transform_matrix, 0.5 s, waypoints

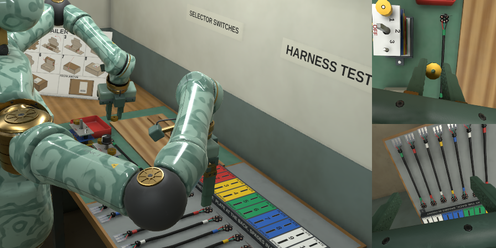R 381 -322 233, 0 0 -100, 0 100 0, 110. L 426 247 158, 5 37 -93, 99 -13 1, 23. Base. Camera -77 -1044 764, 47 78 -41, 87 -49 6
right matrix: -1.000 0.005 0.000 0.381 0.005 1.000 0.003 -0.322 0.000 0.003 -1.000 0.233; gripper: 0.110
left matrix: 0.116 0.992 0.054 0.426 0.922 -0.127 0.365 0.247 0.369 0.007 -0.929 0.158; gripper: 0.023
base: 0.000 0.000 0.000

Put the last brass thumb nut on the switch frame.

right matrix: -1.000 0.000 -0.001 0.380 0.000 1.000 0.000 -0.322 0.001 0.000 -1.000 0.233
left matrix: -0.287 0.950 -0.124 0.341 0.881 0.313 0.354 0.272 0.375 -0.007 -0.927 0.161; gripper: 0.019
